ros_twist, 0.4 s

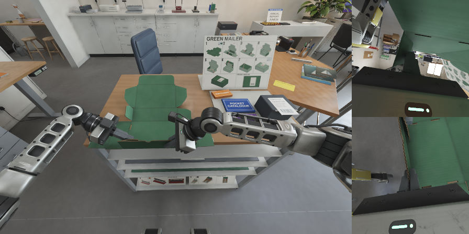R 375 32 899, 8 64 -76, 99 2 11, 3. L 395 181 909, -16 -87 -47, 98 -18 0, 0. Base. Head 0 47. Camera 119 0 1328, 68 0 -73, 0 -100 0

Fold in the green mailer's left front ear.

right_twist: {linear: {x: 0.000, y: 0.000, z: 0.000}, angular: {x: 0.00, y: 0.00, z: 0.00}}
right_gripper: {position: 0.004}
left_twist: {linear: {x: 0.087, y: 0.132, z: 0.038}, angular: {x: 0.00, y: -0.04, z: 0.00}}
left_gripper: {position: 0.000}
cmd_vel: {linear: {x: 0.000, y: 0.000}, angular: {z: 0.000}}
head: {pan: 0.00, tilt: 0.00}
